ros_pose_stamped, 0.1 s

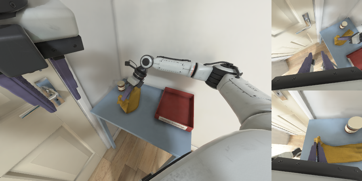R 526 -132 91, 8 52 -85, 61 -70 -37, 5. L 341 54 350, 29 10 -95, 34 -94 0, 40. Base. Head -25 42. Camera 146 -35 501, 67 -31 -67, -42 -91 0
right_pose: {position: {x: 0.5262, y: -0.1325, z: 0.0908}, orientation: {x: -0.913, y: -0.301, z: -0.126, w: 0.244}}
right_gripper: {position: 0.0053}
left_pose: {position: {x: 0.3406, y: 0.0543, z: 0.3496}, orientation: {x: -0.973, y: -0.171, z: -0.154, w: 0.025}}
left_gripper: {position: 0.0403}
base: {forward: 0.0000, left: 0.0000, turn_left: 0.000}
head: {pan: -0.437, tilt: 0.732}

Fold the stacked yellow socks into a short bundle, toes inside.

right_pose: {position: {x: 0.5364, y: -0.1633, z: 0.0771}, orientation: {x: -0.879, y: -0.352, z: -0.120, w: 0.299}}
right_gripper: {position: 0.0000}
left_pose: {position: {x: 0.3408, y: 0.0542, z: 0.3496}, orientation: {x: -0.973, y: -0.171, z: -0.155, w: 0.025}}
base: {forward: -0.0003, left: 0.0000, turn_left: 0.000}
